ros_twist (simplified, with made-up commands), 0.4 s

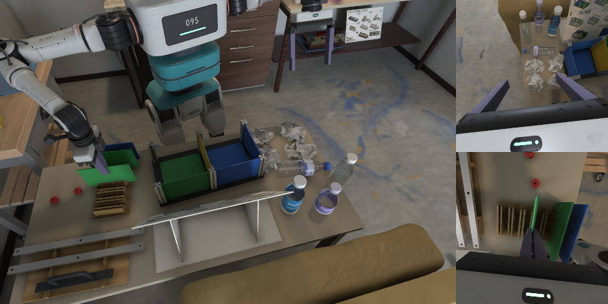R 282 -462 868, -1 0 -100, -91 42 1, 3. L 429 311 1109, 42 -12 -90, -29 -96 0, 128. Base. Camera 939 -373 1616, -52 34 -79, 54 84 1

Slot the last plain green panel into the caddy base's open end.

right_twist: {linear: {x: 0.000, y: -0.001, z: 0.195}, angular: {x: 0.00, y: 0.00, z: 0.00}}
right_gripper: {position: 0.000}
left_twist: {linear: {x: 0.000, y: 0.000, z: 0.000}, angular: {x: 0.00, y: 0.00, z: 0.00}}
left_gripper: {position: 0.128}
cmd_vel: {linear: {x: 0.000, y: 0.000}, angular: {z: 0.000}}
